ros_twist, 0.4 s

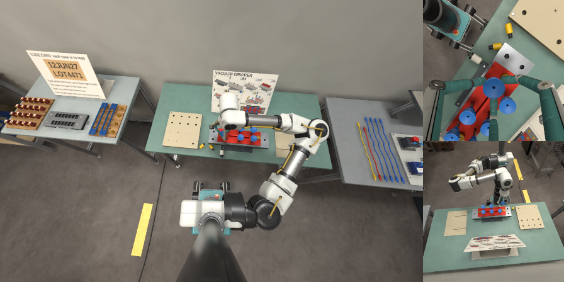R 445 -67 182, 0 1 -100, 100 0 0, 30, tips 0 -21 198, 19 10 199, -18 11 199. Base. Camera 102 -5 956, 36 1 -93, 1 -100 0

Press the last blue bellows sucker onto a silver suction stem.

twist: {linear: {x: -0.002, y: -0.034, z: -0.024}, angular: {x: 0.00, y: -0.01, z: 0.02}}
gripper: {position: 0.015}
thumb: {thumb_x: 0.000, thumb_y: 0.000, thumb_z: 0.000}
index: {index_x: 0.000, index_y: 0.000, index_z: 0.000}
middle: {middle_x: 0.000, middle_y: 0.000, middle_z: 0.000}
cmd_vel: {linear: {x: 0.000, y: 0.000}, angular: {z: 0.000}}
